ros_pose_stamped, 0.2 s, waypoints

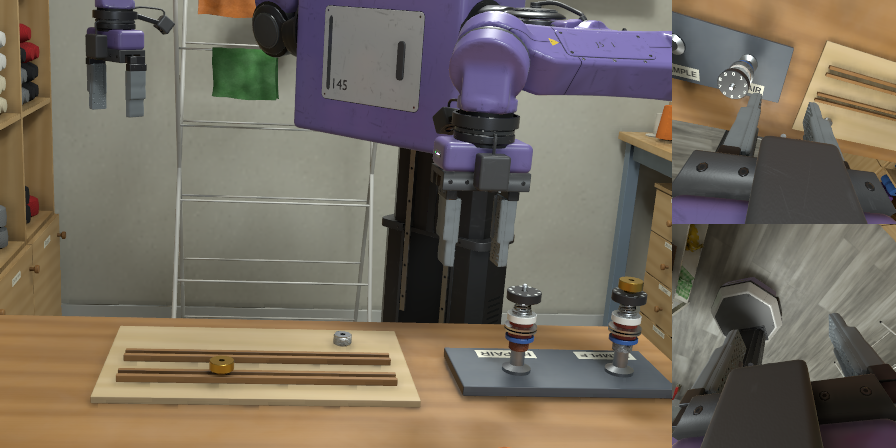R 362 -340 219, 0 0 -100, 0 -100 0, 94. L 414 403 152, 1 0 -100, 79 -62 1, 48. Base. Camera 1221 926 420, -72 -65 -25, -68 73 5
right_pose: {position: {x: 0.3621, y: -0.3401, z: 0.2185}, orientation: {x: -1.000, y: 0.000, z: 0.000, w: 0.000}}
right_gripper: {position: 0.0940}
left_pose: {position: {x: 0.4140, y: 0.4026, z: 0.1518}, orientation: {x: 0.900, y: 0.437, z: 0.003, w: 0.002}}
left_gripper: {position: 0.0482}
base: {forward: 0.0000, left: 0.0000, turn_left: 0.000}

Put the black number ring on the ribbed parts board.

right_pose: {position: {x: 0.3619, y: -0.3403, z: 0.2186}, orientation: {x: -1.000, y: 0.000, z: -0.001, w: 0.000}}
left_pose: {position: {x: 0.3740, y: 0.4346, z: 0.1487}, orientation: {x: 0.916, y: 0.401, z: 0.000, w: -0.001}}
